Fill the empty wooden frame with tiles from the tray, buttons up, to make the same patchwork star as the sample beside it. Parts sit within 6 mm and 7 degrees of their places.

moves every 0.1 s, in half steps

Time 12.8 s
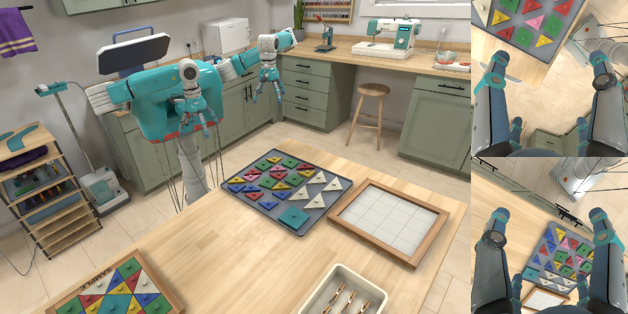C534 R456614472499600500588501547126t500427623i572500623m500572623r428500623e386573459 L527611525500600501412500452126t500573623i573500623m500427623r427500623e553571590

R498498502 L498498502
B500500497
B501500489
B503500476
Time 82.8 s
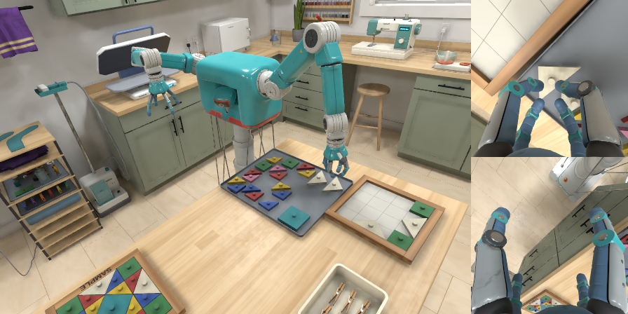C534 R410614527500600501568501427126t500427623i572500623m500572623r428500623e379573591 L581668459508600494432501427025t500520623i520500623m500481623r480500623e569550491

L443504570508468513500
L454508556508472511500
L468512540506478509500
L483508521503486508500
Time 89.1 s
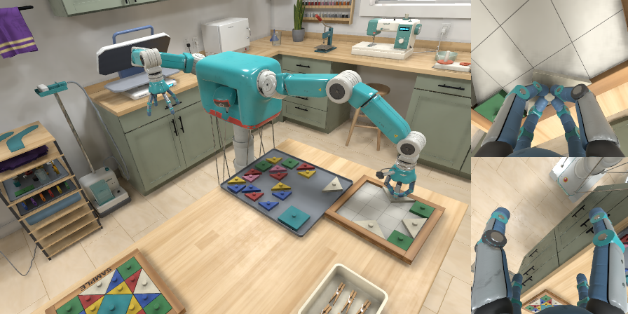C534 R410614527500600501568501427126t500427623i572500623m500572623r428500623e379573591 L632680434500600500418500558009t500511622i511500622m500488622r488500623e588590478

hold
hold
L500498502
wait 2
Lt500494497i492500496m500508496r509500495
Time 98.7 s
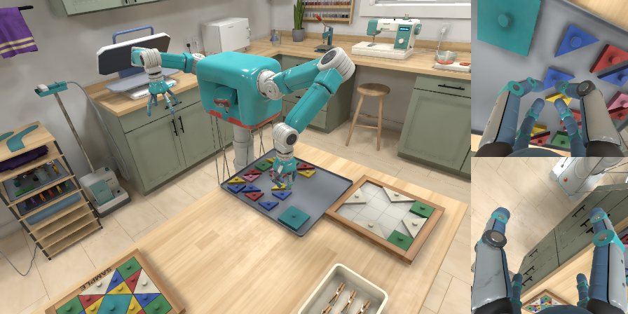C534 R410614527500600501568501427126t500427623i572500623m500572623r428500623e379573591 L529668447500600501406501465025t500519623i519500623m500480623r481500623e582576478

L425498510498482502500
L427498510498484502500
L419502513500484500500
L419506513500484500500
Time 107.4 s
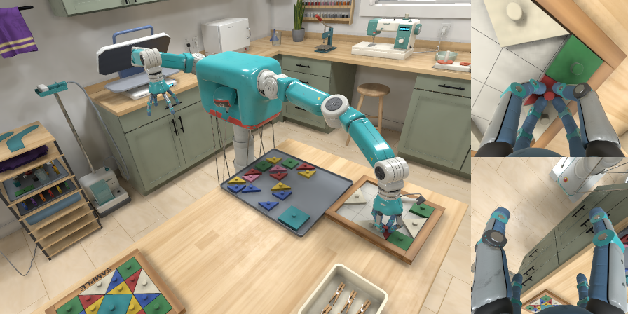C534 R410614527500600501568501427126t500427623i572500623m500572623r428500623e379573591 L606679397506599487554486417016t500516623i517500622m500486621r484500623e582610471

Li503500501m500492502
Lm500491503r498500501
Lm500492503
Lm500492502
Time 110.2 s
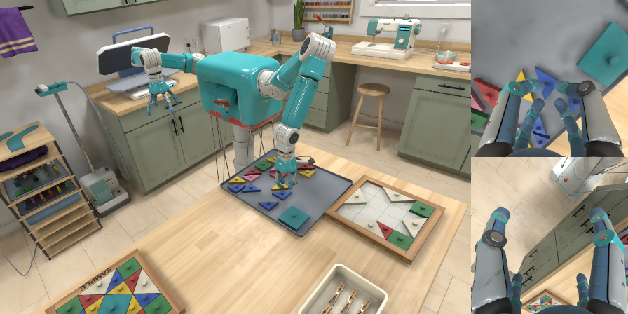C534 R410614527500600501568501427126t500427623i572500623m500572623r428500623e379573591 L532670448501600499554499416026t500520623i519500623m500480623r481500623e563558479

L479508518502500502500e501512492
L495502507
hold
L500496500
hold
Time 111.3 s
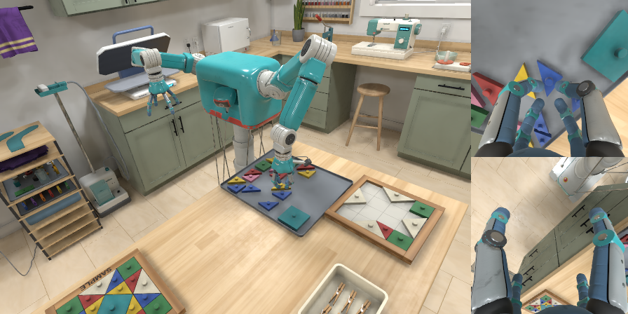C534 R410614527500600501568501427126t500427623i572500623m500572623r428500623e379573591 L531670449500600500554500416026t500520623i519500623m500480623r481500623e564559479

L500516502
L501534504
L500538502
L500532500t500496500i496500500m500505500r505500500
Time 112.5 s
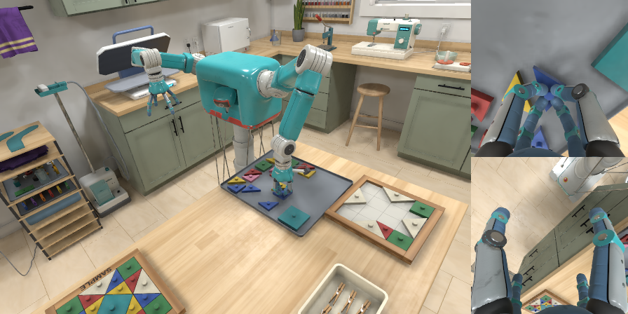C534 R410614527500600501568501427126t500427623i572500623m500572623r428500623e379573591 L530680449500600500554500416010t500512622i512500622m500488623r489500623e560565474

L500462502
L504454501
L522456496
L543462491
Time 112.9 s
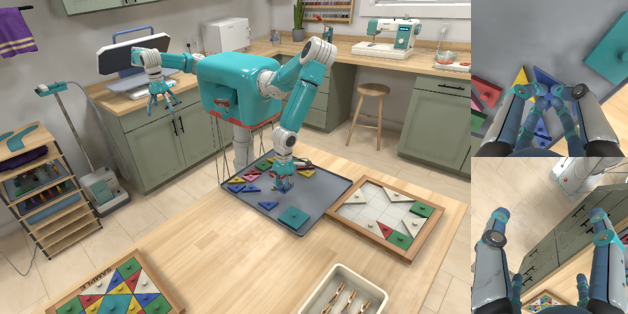C534 R410614527500600501568501427126t500427623i572500623m500572623r428500623e379573591 L532671449500600500554500416010t500512622i512500622m500488623r489500623e565560478

L565472487
L582480483
L594486479498502498500
L600492478
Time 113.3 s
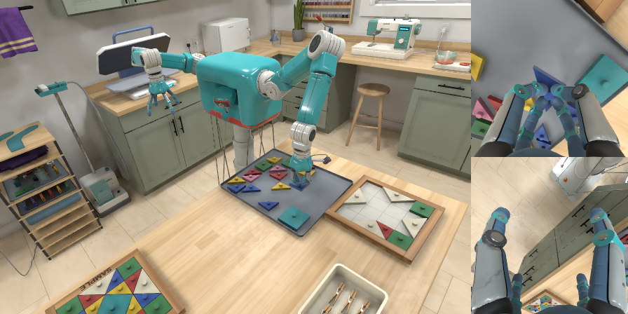C534 R410614527500600501568501427126t500427623i572500623m500572623r428500623e379573591 L549667445500600499554499416010t500512622i512500622m500488623r489500623e572557485

L602496477
L602498477
L602498477
L600500478500502498500
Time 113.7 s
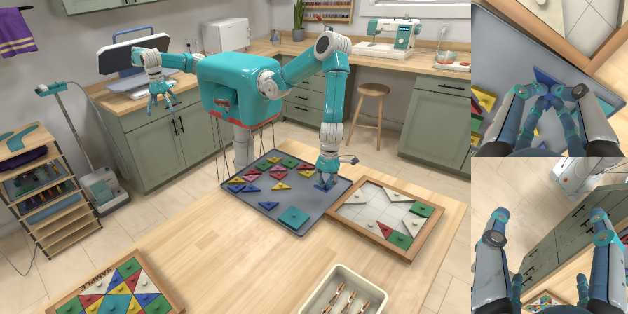C534 R410614527500600501568501427126t500427623i572500623m500572623r428500623e379573591 L571667440499600499554499416010t500512622i512500622m500488623r489500623e579559488

L600500478
L600498478
L600498480
L600498480498502498500
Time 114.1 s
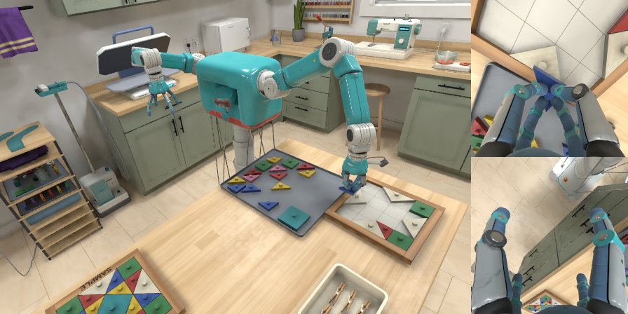C534 R410614527500600501568501427126t500427623i572500623m500572623r428500623e379573591 L593667434499600499553499415010t500512622i512500622m500488623r489500623e584564487

L600498478
L600498478
L600498478
L598500478500502498500
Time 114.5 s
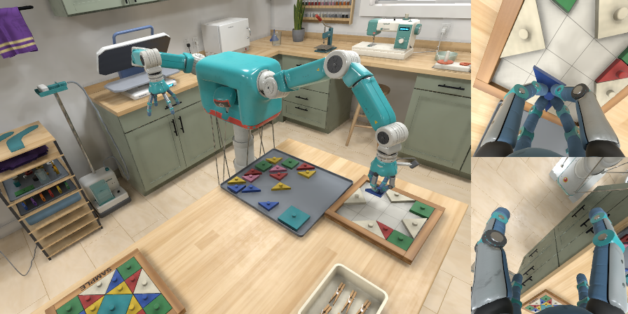C534 R410614527500600501568501427126t500427623i572500623m500572623r428500623e379573591 L615667429499600497552498415010t500512622i512500622m500488623r489500623e587574484

L592506479
L584512480
L566516483
L547518488
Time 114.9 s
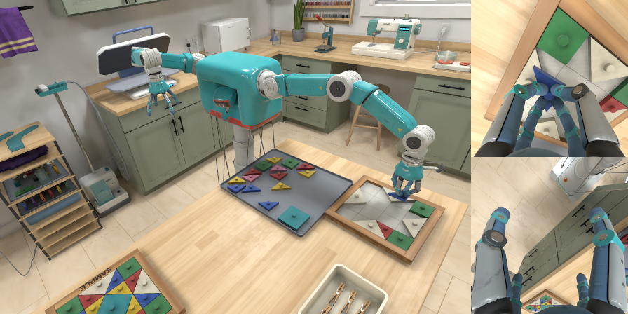C534 R410614527500600501568501427126t500427623i572500623m500572623r428500623e379573591 L632670425499600497551498414010t500512622i512500622m500488623r489500623e589592478

L524518496
L508518501
L502510500
hold
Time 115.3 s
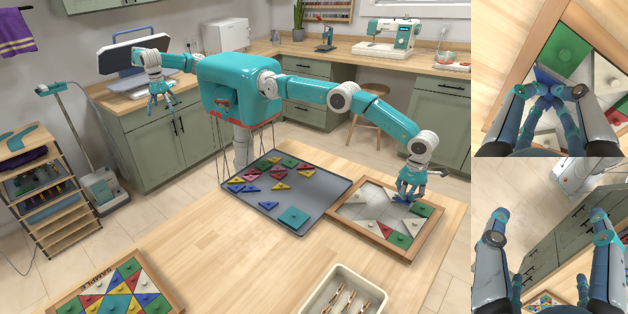C534 R410614527500600501568501427126t500427623i572500623m500572623r428500623e379573591 L635674424499600497552498414010t500512622i512500622m500488623r489500623e589599477

hold
hold
L500498498t500496498i494501497m500506497r507501497
L497500496500498498500t500497499i495501498m500505498r505501498
L497504496t500498499i496501498m500504498r504501498
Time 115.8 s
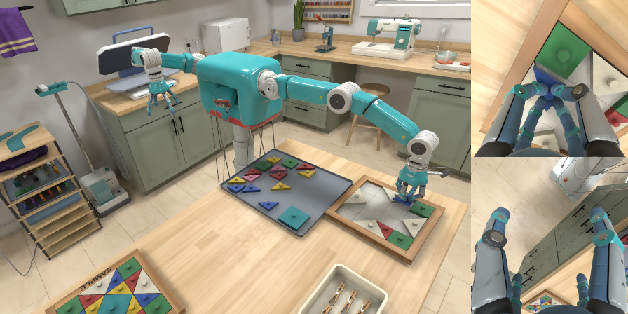C534 R410614527500600501568501427126t500427623i572500623m500572623r428500623e379573591 L635674423500600497552497415010t500512622i512500622m500488623r488500623e589599477

L500506498
L500508500i496501498m500504498r505501498
L500508500r505501498
L502508502m500503499r504501498
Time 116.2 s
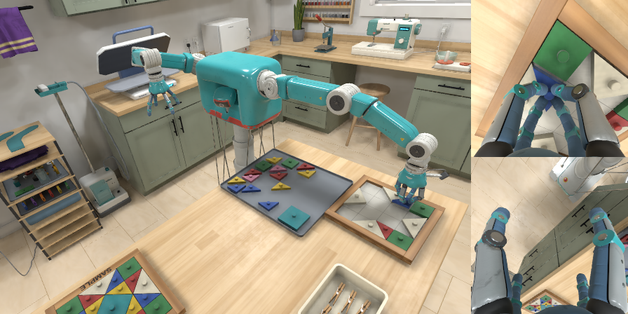C534 R410614527500600501568501427126t500427623i572500623m500572623r428500623e379573591 L635676423500600497552497415011t500512623i512500623m500488623r488500623e589601477

L504508501t500498499i497501499r504501498
L504506501i497501499r504501498
L505506503i497501499r504501498
L504504501
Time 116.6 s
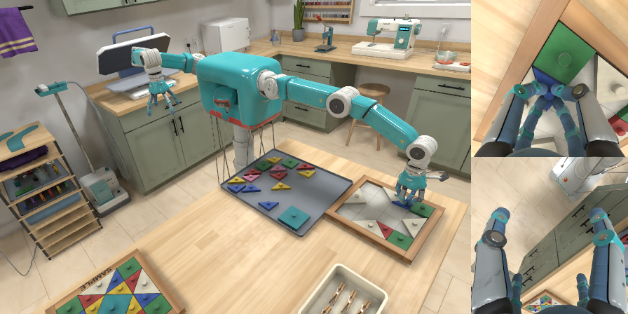C534 R410614527500600501568501427126t500427623i572500623m500572623r428500623e379573591 L636678423500600497552497415011t500512623i513500623m500487623r488500623e589604477

L502502500
L500504500r503501499
L500506500
L500506500
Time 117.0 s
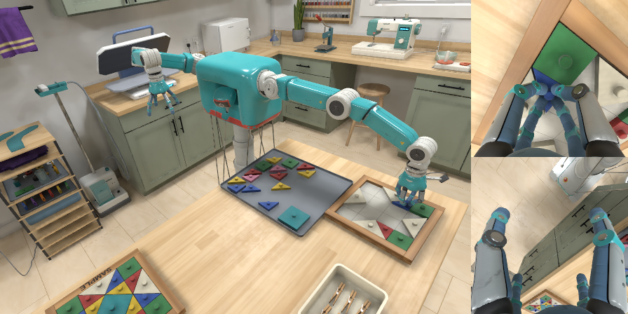C534 R410614527500600501568501427126t500427623i572500623m500572623r428500623e379573591 L636679423500600497552497415011t500512623i513500623m500488623r488500623e589606477

L500498502
hold
hold
hold
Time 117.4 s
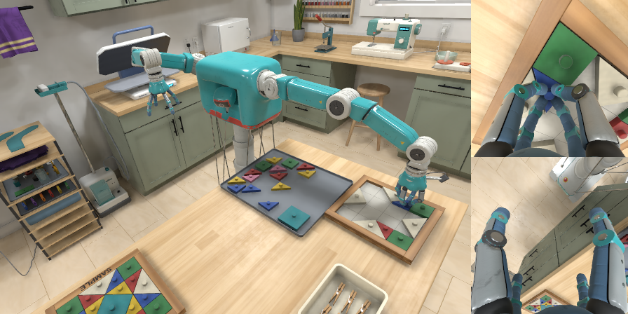C534 R410614527500600501568501427126t500427623i572500623m500572623r428500623e379573591 L636679423500600497552497415011t500512623i513500623m500488623r488500623e589605477

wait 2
L500498500t500499500i497501499m500502499
L500496500i499500500m500501500r501500500
L502492500t500501500i501500500m500499500r499500500
L502488500t500502500i502500500m500498500r498500500
L500480502t500503500i503500500m500497500r497500500
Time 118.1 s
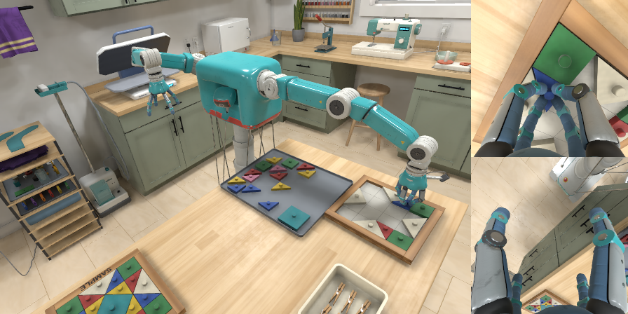C534 R410614527500600501568501427126t500427623i572500623m500572623r428500623e379573591 L636678423500600497552497415014t500514623i514500623m500486623r487500624e589605477

L496470503t500504500i505500500m500495500r495500500
L482462501498498500500t500505500i505500500m500495500r494500500
L460460504m500496500
L435466509500498500500
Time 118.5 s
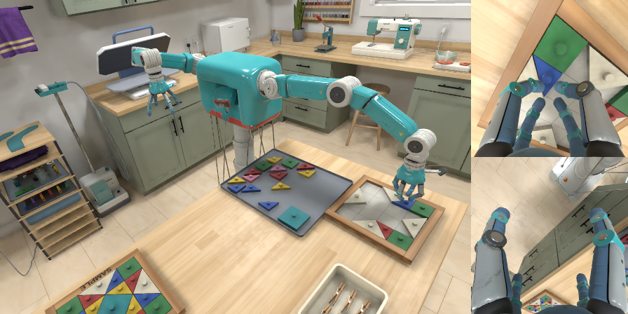C534 R410614527500600501568501427126t500427623i572500623m500572623r428500623e379573591 L631671423500600496553496415023t500519623i519500623m500482623r482500623e589591478

L417474512
L407484511500498502500
L400494510
L396498511502498502500
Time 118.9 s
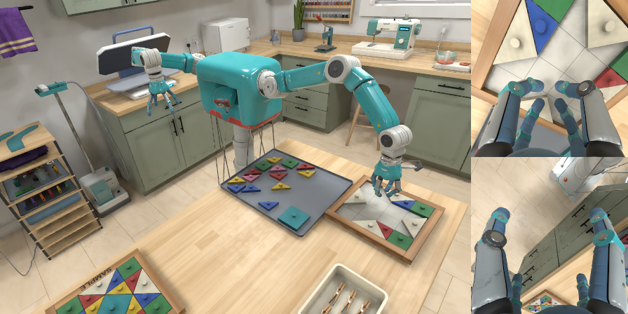C534 R410614527500600501568501427126t500427623i572500623m500572623r428500623e379573591 L611668426501600496554497416025t500519623i519500623m500481623r480500624e587575483

L397498513
L397498513500496502500
L397498513
L399498512
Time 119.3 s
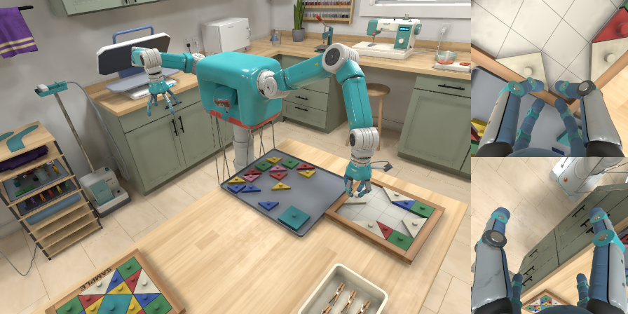C534 R410614527500600501568501427126t500427623i572500623m500572623r428500623e379573591 L588667428501600497556497417025t500519623i519500623m500481623r480500624e585568486

L399498512500498502500
L398498511502496502500
L398498511502496502500
L399500512500496502500
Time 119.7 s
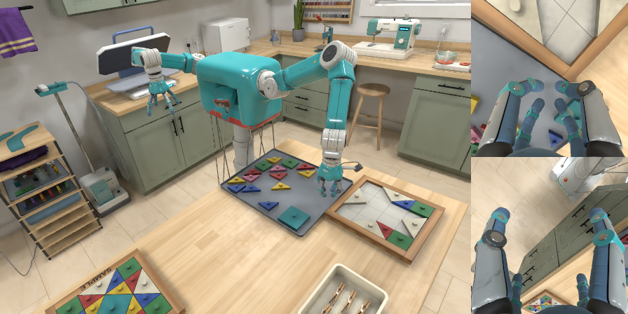C534 R410614527500600501568501427126t500427623i572500623m500572623r428500623e379573591 L566667431501600498557498418025t500519623i519500623m500481623r480500624e583567484

L397498513
L397498513500498502500
L399498512502496502500
L398500511
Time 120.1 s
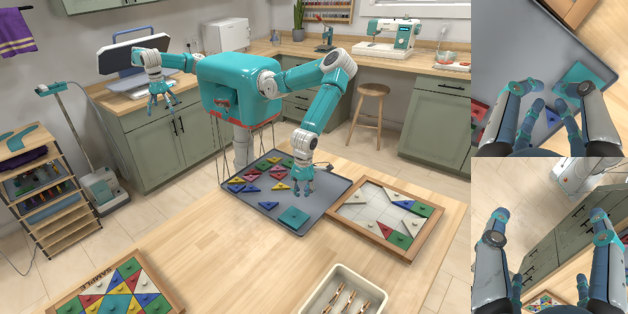C534 R410614527500600501568501427126t500427623i572500623m500572623r428500623e379573591 L543667434500600499559499419025t500519623i519500623m500481623r480500624e583574480

L398500511
L405502512500496502500
L413506510
L431510509500498500500
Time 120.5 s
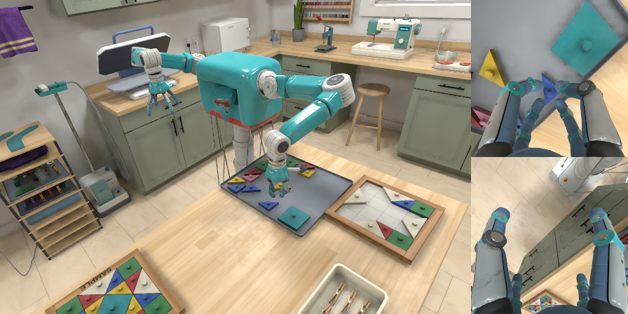C534 R410614527500600501568501427126t500427623i572500623m500572623r428500623e379573591 L522668436500600499561499420025t500519623i519500623m500481623r480500624e582594472

L453512508
L477508506
L494500503
hold
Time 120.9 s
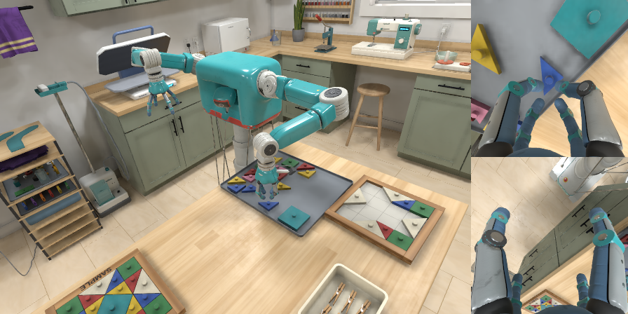C534 R410614527500600501568501427126t500427623i572500623m500572623r428500623e379573591 L515670437500600499561499421025t500519623i519500623m500481623r480500624e578601469

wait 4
L502498502
hold
L500498502
hold
hold
L502516502
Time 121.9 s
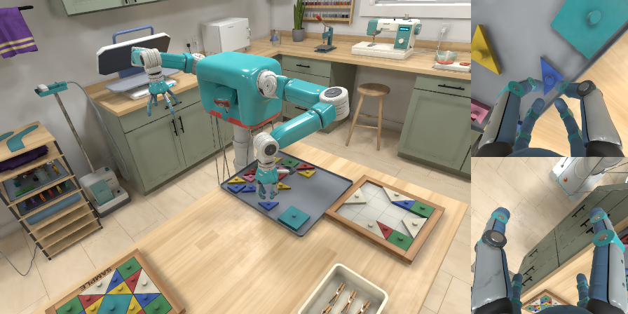C534 R410614527500600501568501427126t500427623i572500623m500572623r428500623e379573591 L516671437500600499561499421025t500519623i519500623m500481623r480500624e579601469

L504534501502500502500
L504538501
L502532500t500496500i496500500m500505500r505500500
L502524502t500495500i495500500r506500500
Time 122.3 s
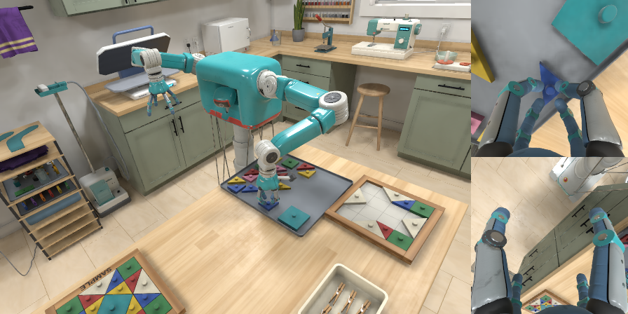C534 R410614527500600501568501427126t500427623i572500623m500572623r428500623e379573591 L516678437500600500561501421024t500519623i519500623m500481623r481500624e578605468

L502514502t500495500i495500500m500505500r506500500
L500506502t500495500i495500500m500506500r506500499
L500502500t500499500i498500499m500502499r503500499
Lt500496498i493500497m500507497r508500497
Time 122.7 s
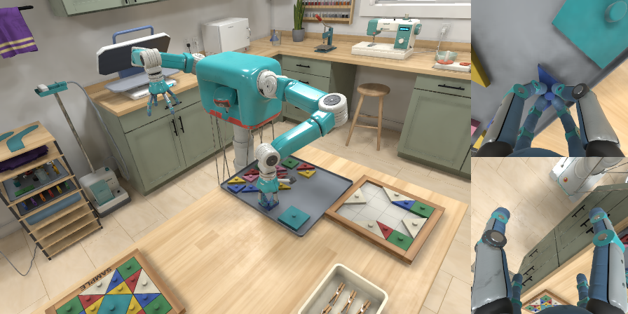C534 R410614527500600501568501427126t500427623i572500623m500572623r428500623e379573591 L516681437500600500561501421013t500513623i514500623m500487623r487500623e578607468

Lt500493496i489500494m500511494r512500494
L502488502t500491496i488500494m500512494r513500493
L502474502t500492496
L500460500
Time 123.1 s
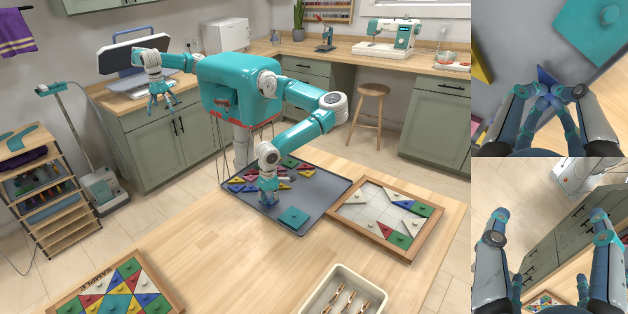C534 R410614527500600501568501427126t500427623i572500623m500572623r428500623e379573591 L516678437500600500561500421010t500512622i512500622m500489622r489500623e578605468

L502452500
L519454495498510498500t500496498i493500497m500507497r508500496
L539462488497520496500
L558470480497528496500
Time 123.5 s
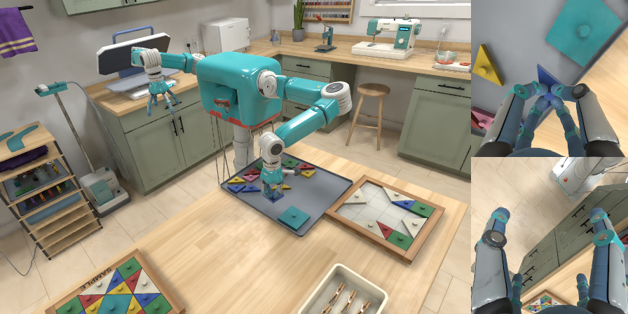C534 R410614527500600501568501427126t500427623i572500623m500572623r428500623e379573591 L522669435501600499552498415010t500512622i512500622m500488623r489500623e580597470

L573478474495534497500i492500496
L584486470495534495500
L588492469497534494500
L588494469497536494500
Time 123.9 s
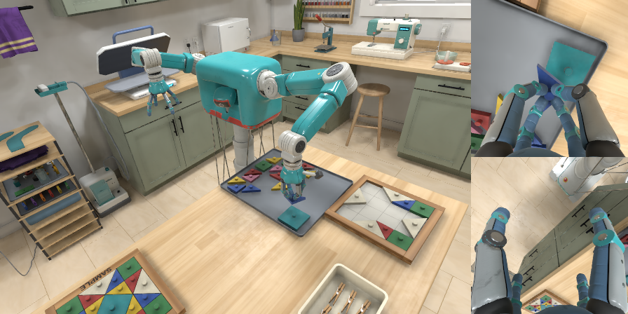C534 R410614527500600501568501427126t500427623i572500623m500572623r428500623e379573591 L540667428504600495528495404010t500512622i512500622m500488623r489500623e583583476

L588494469495536493500
L590496469497534492500
L590496469497534492500
L588496469497536492500
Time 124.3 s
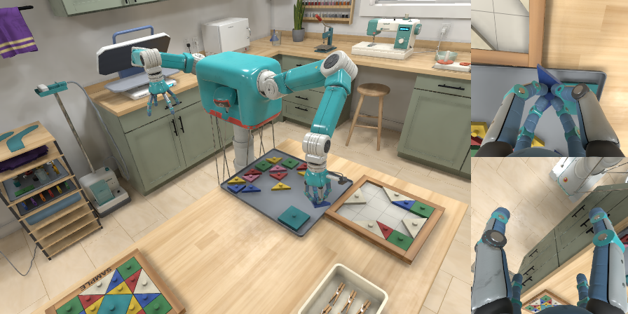C534 R410614527500600501568501427126t500427623i572500623m500572623r428500623e379573591 L559666421507599491502491400010t500512622i512500622m500488623r489500623e583574480

L588496469497536492500
L588498469499536492500
L588496469498536490500
L588496469498534490500
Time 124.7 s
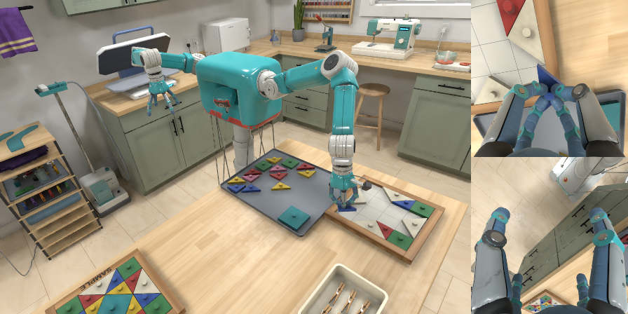C534 R410614527500600501568501427126t500427623i572500623m500572623r428500623e379573591 L578666413510599488475490404010t500512622i512500622m500488623r489500623e583574480

L588496469498534490500
L588498469498536490500
L588498469500536490500
L586498470500534490500
